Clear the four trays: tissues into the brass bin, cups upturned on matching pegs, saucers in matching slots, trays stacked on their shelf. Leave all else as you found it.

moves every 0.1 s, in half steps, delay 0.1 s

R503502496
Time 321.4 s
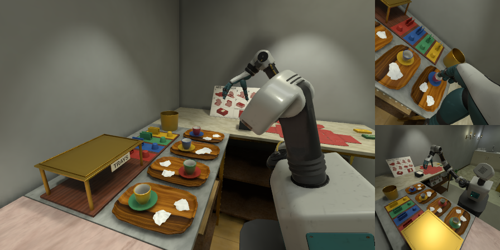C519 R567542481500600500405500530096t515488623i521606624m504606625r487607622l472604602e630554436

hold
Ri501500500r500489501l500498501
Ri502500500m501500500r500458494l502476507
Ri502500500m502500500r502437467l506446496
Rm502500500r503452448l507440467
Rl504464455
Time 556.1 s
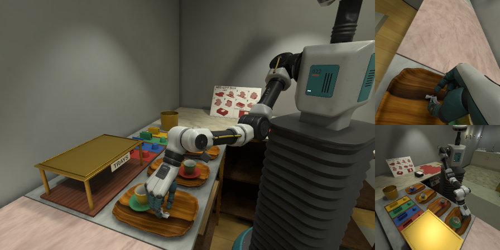C519 R487606353500600500443500418012t515527624i515566625m507544574r490540566l479539559e572559409

hold
hold
hold
hold
hold
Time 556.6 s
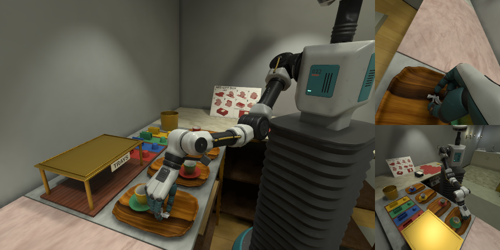C519 R487609353500600500443500418012t515527624i515566625m507544574r490540566l479539559e572559410

hold
hold
R502498498
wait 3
Rt500505500i500496500
R504500500
Rt500505500i500495500
hold
Rt500505500
Rt500501500i500495500
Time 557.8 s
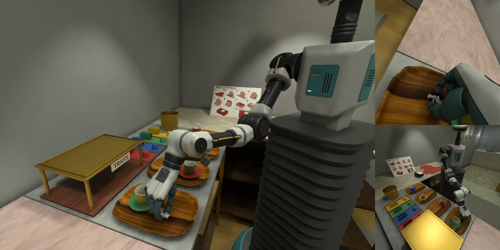C519 R486609353500600500443500418010t515529624i515565626m507543574r490540566l479539559e572559409

Rt500503499i500496499
Rt500508498i501492498m500500498r500500498l500500499
Rt500501500i500498500m499500500r499500500l500500501
Rt500505499i501494499m500500499r500500499l500500499
Rt501509497i502490497m500500497r500500497l500500498
Rt501512497i502488496l501500497
hold
Rt501511497m500500497
Rr500500497
Rm500500497
Rm500500497
Rr500500497
R506502499m500500497
R506504499i501492498l501500497
Rm500500497
Rr500500497
Rm500500497
hold
hold
R506490501m500500497
R504476500
R504474500m500500497r500500497
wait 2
R504474500
Rm500500497
hold
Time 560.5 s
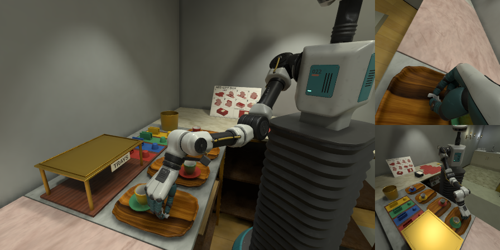C519 R487609353500600500443500418000t516536623i516558624m507544571r490541563l479539557e572559409

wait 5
Rm500500497
hold
Rl500500497
Ri501494498
Rr500500497
hold
hold
hold
R502488498t500504499i500495499m500500498r500500498l500500498
R504502500t500500501i500499500m500499500r500499500l501500500
R504504500t499496501i499504501m500499503r500500502l500500502
Rt500494502i499506502m500499504r500499503
hold
hold
hold
hold
Rt499494502r500500502
hold
hold
hold
R504506500
R504508500m500500502r500500502
Rm500500502l500500502
Rr500500502
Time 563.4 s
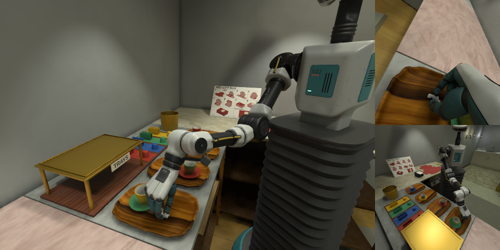C519 R486609353499600499443499418005t515532624i516561625m507544573r490541565l479539558e572559410

R506506503t500498500
hold
R504506501
Rt501497501
Rt501497501
hold
Rt501496501
hold
Ri499502500
Rt501495501
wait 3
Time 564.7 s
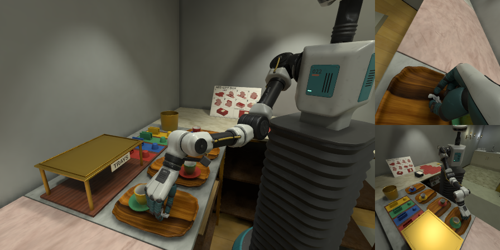C519 R486609353500600499443499418006t515532624i515563625m507544574r490541566l479539559e571558409

Rt502494502
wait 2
Rt502493502
Ri500500501
Rt501503500i501496500
R506506503t500505500i501494500
R506504503i501493500
Rt500506500i500494500
Rt501506499i501493499
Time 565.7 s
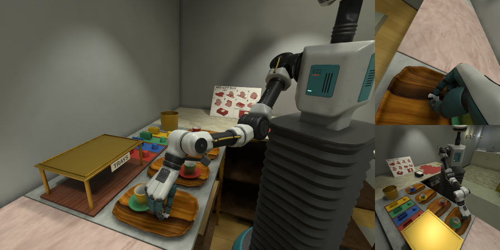C519 R487609353500600499443499418002t515535625i516560626m507544574r490541566l479539559e571559410

Rt500506499i501492499
R504498501
R504486501
R504460501i501491499
R506426501t500506500
R505392507502502500500t500501499
R502358518502506498500i502490498
R495328539503514496500i502488498
R488300568505524493500t501500500
